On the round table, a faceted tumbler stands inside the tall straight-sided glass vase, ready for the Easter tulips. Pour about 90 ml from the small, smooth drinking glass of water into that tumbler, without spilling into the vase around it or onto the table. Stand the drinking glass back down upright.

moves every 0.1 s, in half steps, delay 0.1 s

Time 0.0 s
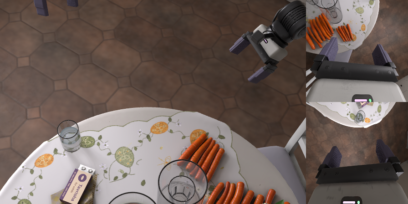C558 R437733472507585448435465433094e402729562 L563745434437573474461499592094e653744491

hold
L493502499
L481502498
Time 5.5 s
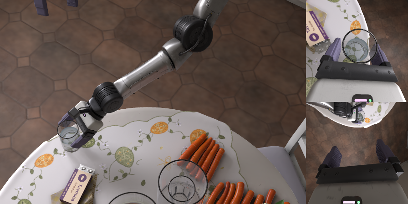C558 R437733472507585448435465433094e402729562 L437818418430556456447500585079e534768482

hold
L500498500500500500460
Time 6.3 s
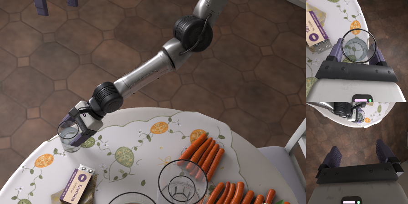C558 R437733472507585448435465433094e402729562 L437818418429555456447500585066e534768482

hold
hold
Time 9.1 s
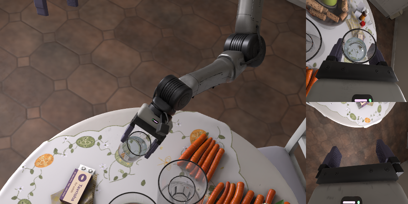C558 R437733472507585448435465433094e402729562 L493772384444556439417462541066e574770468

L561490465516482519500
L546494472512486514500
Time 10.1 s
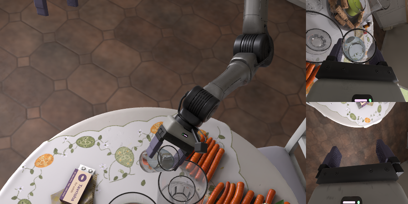C558 R437733472507585448435465433094e402729562 L508770375445556438420444521066e579769467

hold
hold
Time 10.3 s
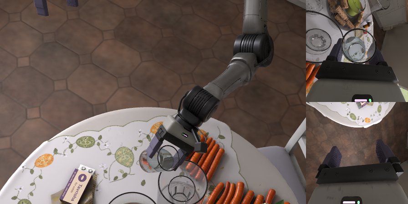C558 R437733472507585448435465433094e402729562 L508770375445556438420444521066e579769467

hold
hold
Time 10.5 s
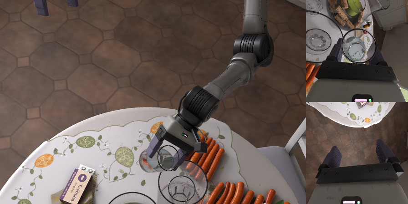C558 R437733472507585448435465433094e402729562 L508770375445556438420444521066e579769467

hold
hold
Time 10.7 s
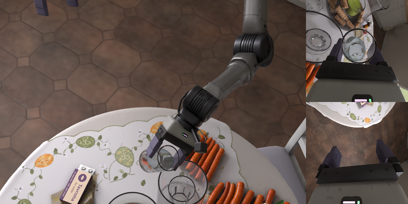C558 R437733472507585448435465433094e402729562 L508770375445556438420444521066e579769467

L501498502503498505500
L503500501506494508500
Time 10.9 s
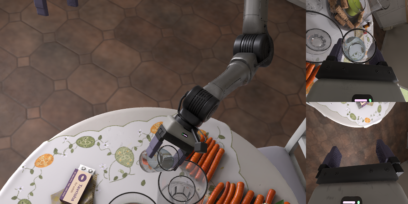C558 R437733472507585448435465433094e402729562 L508770375445556438420444521066e579769467

L504504496511488512500
L510506488515484517500
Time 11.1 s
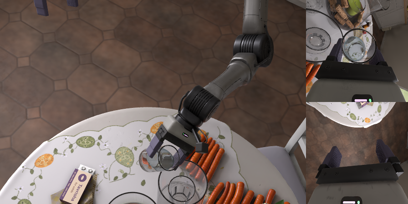C558 R437733472507585448435465433094e402729562 L508770376444556439421442519066e579769467

L513506487518480522500
L513504487521480523500
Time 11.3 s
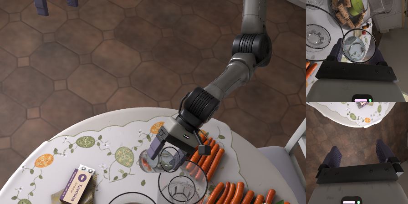C558 R437733472507585448435465433094e402729562 L509771375445556438423437511066e578770468

L510506488521480523500
L506506490521478523500
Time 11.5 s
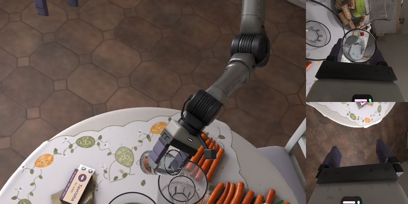C558 R437733472507585448435465433094e402729562 L510772373445556439428430501066e577770468

L503508492521478523500
L499512494521480523500
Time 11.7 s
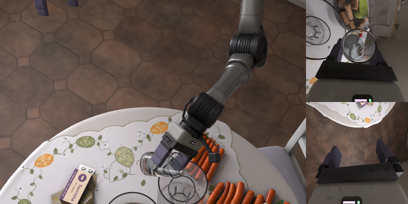C558 R437733472507585448435465433094e402729562 L511773372445556439435425491066e576771469

L496510496517482520500
L494508496514484518500
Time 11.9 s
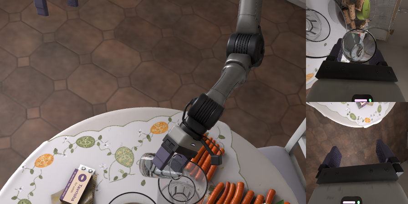C558 R437733472507585448435465433094e402729562 L511774372444556439442421480066e573771469

L490504498511488512500
L490502498509492509500
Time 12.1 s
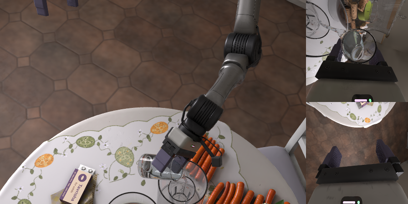C558 R437733472507585448435465433094e402729562 L510775371445556438448419473066e572772470

L491498500506494508500
L495498498506494508500
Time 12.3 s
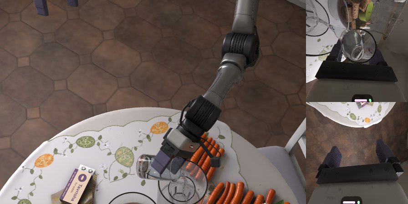C558 R437733472507585448435465433094e402729562 L509776371445556438452418468066e570772470

L497498499506492508500
L498498496506492508500
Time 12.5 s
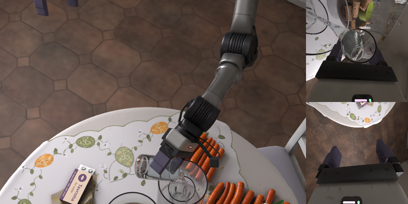C558 R437733472507585448435465433094e402729562 L509776371445556439455418466066e569772470

L501500497506494508500
L501500497507494510500
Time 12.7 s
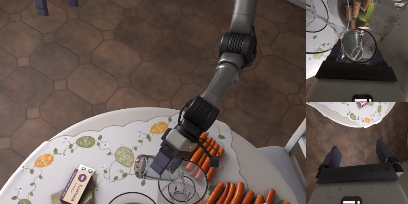C558 R437733472507585448435465433094e402729562 L509776371445556438458417462066e568772470

L501500497507494510500
L500500496506492508500
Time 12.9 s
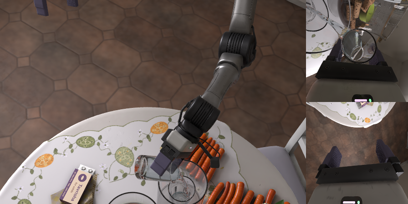C558 R437733472507585448435465433094e402729562 L509776371444556439461417459066e568772470

L500498496506492508500
L501498497506492508500
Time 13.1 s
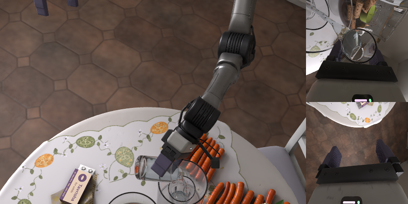C558 R437733472507585448435465433094e402729562 L509776370444556438465417456066e567772471

L503498496506494508500
L503500496506494508500
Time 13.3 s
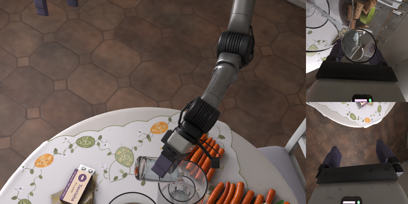C558 R437733472507585448435465433094e402729562 L509776370445556438468417453066e566772471

L502498495507492510500
L500498496507492510500
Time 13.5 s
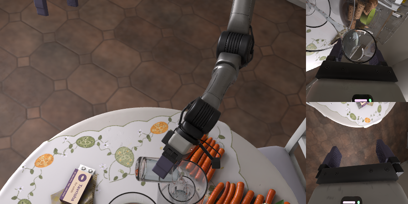C558 R437733472507585448435465433094e402729562 L509776370444556438471418451066e566772471

L503498496506492508500
L505500497505494506500
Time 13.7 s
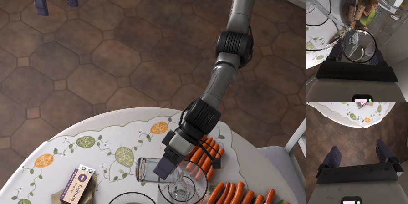C558 R437733472507585448435465433094e402729562 L509776369444556438476418448066e565772471

L509500500499502498500
L510498502489512488500
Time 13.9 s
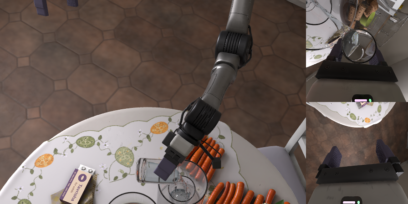C558 R437733472507585448435465433094e402729562 L510776369445556438479419446066e565772471

L511496504481518480500
L507494505479522477500
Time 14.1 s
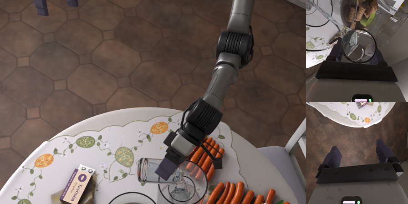C558 R437733472507585448435465433094e402729562 L511776369445556438474418449066e566772471

L504494507478524475500
L499492507477524476500
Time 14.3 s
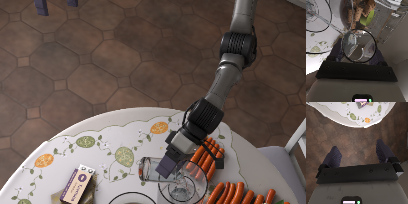C558 R437733472507585448435465433094e402729562 L511776370445556438463417457066e569772470

L499490507478522478500
L499488507478520478500
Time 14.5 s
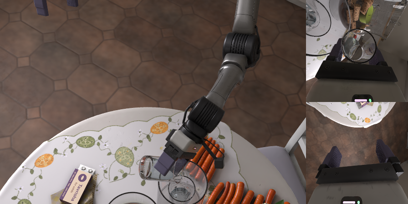C558 R437733472507585448435465433094e402729562 L511775371445556439453418468066e571772470

L499486507479520477500
L497486508480522479500
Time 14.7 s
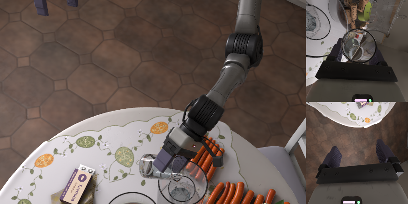C558 R437733472507585448435465433094e402729562 L511774371445556438444420478066e574772469

L496486506480522479500
L493490508480522479500
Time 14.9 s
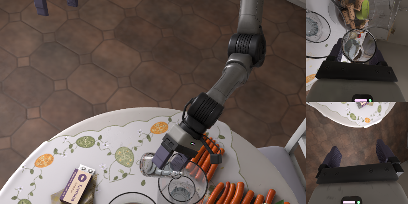C558 R437733472507585448435465433094e402729562 L511773372445556438436424488066e576771469

L489490510479520477500
L488490513480520479500
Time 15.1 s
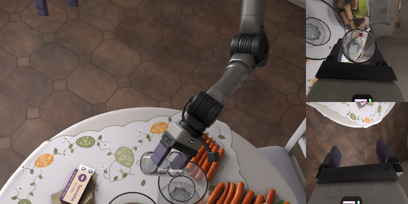C558 R437733472507585448435465433094e402729562 L511772373444556439430429499066e577770468

L488490513482518482500
L490490512486516485500
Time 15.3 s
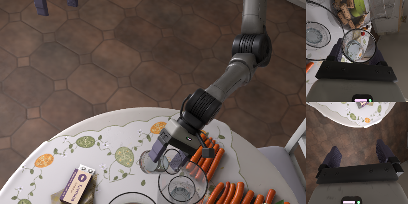C558 R437733472507585448435465433094e402729562 L509771374445556438424435509066e579770467

L493494508489512488500
L496496504492508493500
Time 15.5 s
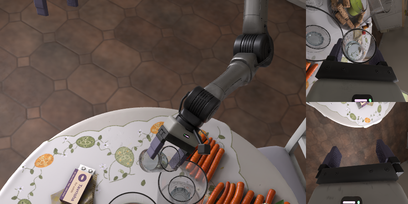C558 R437733472507585448435465433094e402729562 L508770376444556438421440517066e580769467

L496498502
hold
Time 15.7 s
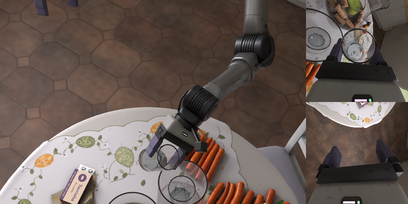C558 R437733472507585448435465433094e402729562 L508770376444556439420444521066e580769467

hold
hold
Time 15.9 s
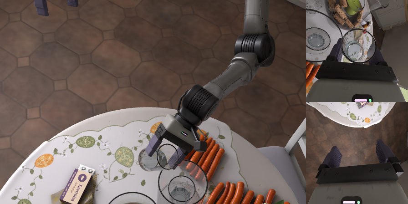C558 R437733472507585448435465433094e402729562 L507770376444556438420444522066e580769467

hold
L493498504498502496500
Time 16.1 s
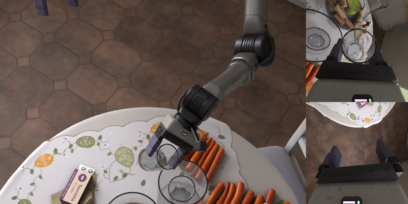C558 R437733472507585448435465433094e402729562 L507770376444556438420444522066e580769467

L482498509495504494500
L463498521490510489500
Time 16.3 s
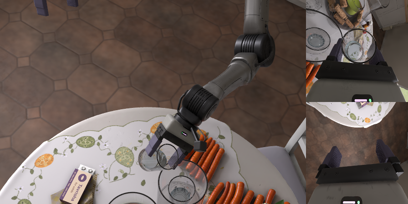C558 R437733472507585448435465433094e402729562 L507770377444556438420445522066e580769467

L448502531486516485500
L432508539481520480500
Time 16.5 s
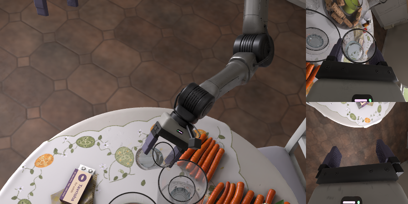C558 R437733472507585448435465433094e402729562 L504770378445556438418448526066e579769467

L425512542480522479500
L418516546480524479500
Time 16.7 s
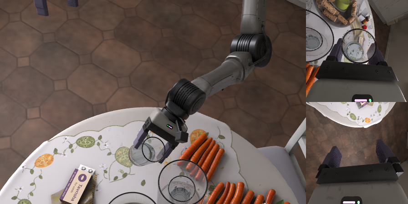C558 R437733472507585448435465433094e402729562 L497771382444556439417456535066e577769467

L417520549481526480500
L415528550482526482500
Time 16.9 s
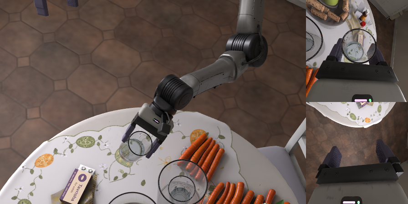C558 R437733472507585448435465433094e402729562 L489773387444556439417465545066e573770468

L414534551482528482500
L412540551483528484500
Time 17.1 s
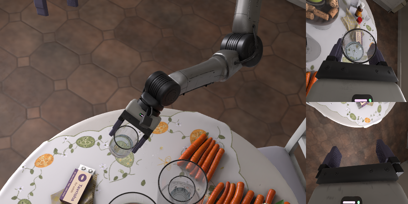C558 R437733472507585448435465433094e402729562 L480775392442556441420474554066e569770468

L412544551484530486500
L413548553485528488500
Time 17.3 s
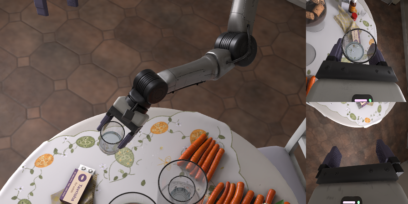C558 R437733472507585448435465433094e402729562 L471780397440556443425483563066e565770469

L416554551485528488500
L418560551488524490500
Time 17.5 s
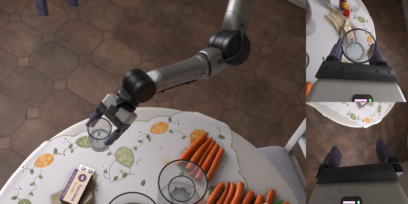C558 R437733472507585448435465433094e402729562 L462785403437556447431490572066e560770471

L421564547490522494500
L426570544494518496500
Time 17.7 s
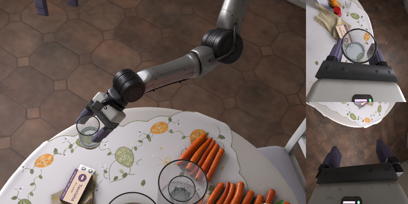C558 R437733472507585448435465433094e402729562 L454791408434556450437496578066e554770473

L435574540496514497500
L449574532499510498500
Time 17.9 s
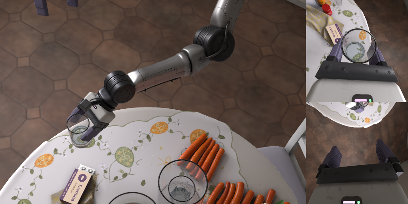C558 R437733472507585448435465433094e402729562 L446798412431555453443499582066e548770475

L463568523500506500500
L477558512
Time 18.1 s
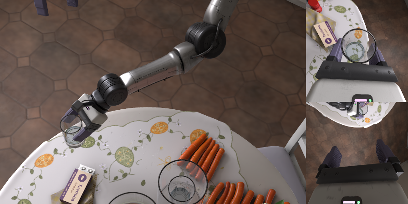C558 R437733472507585448435465433094e402729562 L440806416430556455446500584066e542770478

L488548506
L495532503
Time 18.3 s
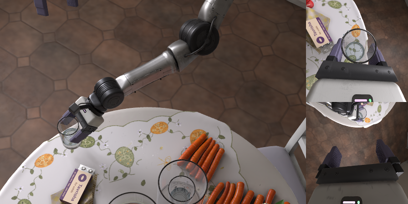C558 R437733472507585448435465433094e402729562 L437812418429556456447500585066e538769480

L498520501
L500510500
